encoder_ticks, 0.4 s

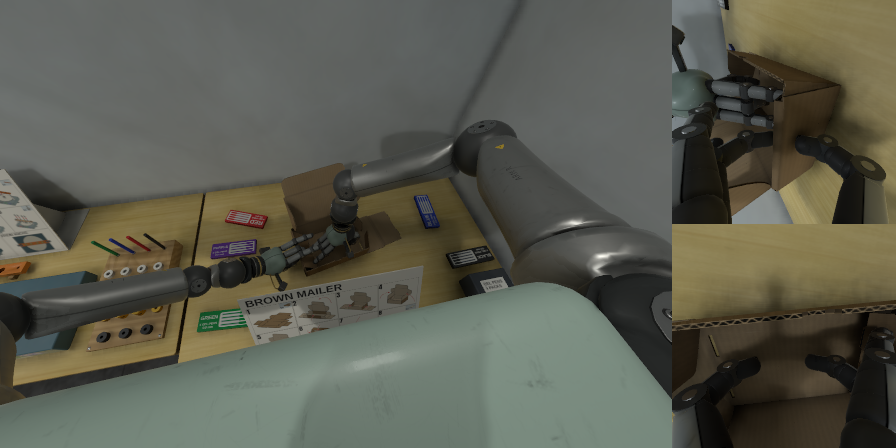R joints 78 24 -115 94 -58 -11 58, 463 -96 810, -1 6 -100, -17 98 6, 46, tips 0 -34 130, 23 96 135, 0 29 131, -23 96 135. L joints 55 50 -111 106 4 -2 45, 444 33 844, 30 -78 -54, -10 54 -84, 18, tips 0 20 124, 23 -81 144, 0 -16 131, -23 -80 144. Torso joints 824. Base. Head -12 58. Camera 120 -15 1536, 52 -11 -85, -21 -98 0
2937,2317,743,3114,1387,1925,2713,46,0,-34,130,23,96,135,0,29,131,-23,96,135,2676,2614,790,3249,2094,2029,2562,18,0,20,124,23,-81,144,0,-16,131,-23,-80,144,824,0,0,2048,1913,2707

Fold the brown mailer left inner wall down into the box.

2936,2317,747,3114,1385,1925,2713,45,0,-32,129,23,104,127,0,31,131,-23,103,128,2674,2616,795,3249,2092,2031,2561,3,0,17,128,23,-89,139,0,-11,128,-23,-90,138,823,0,0,2048,1913,2707
